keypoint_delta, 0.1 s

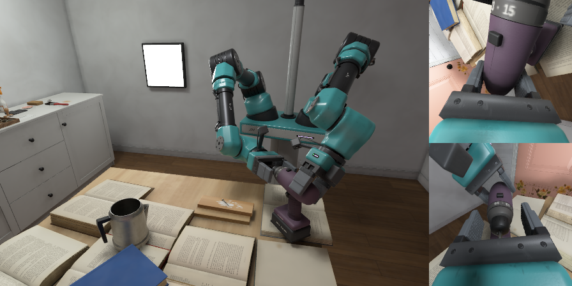R 176 371 615, 40 -1 -92, -90 -18 -39, 73. L 215 371 525, -58 77 -26, 70 64 31, 56. Camera 572, -1 40 91, 100 2 0

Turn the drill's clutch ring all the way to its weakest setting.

R501500501466493485533506514 L500500500493494497507507503
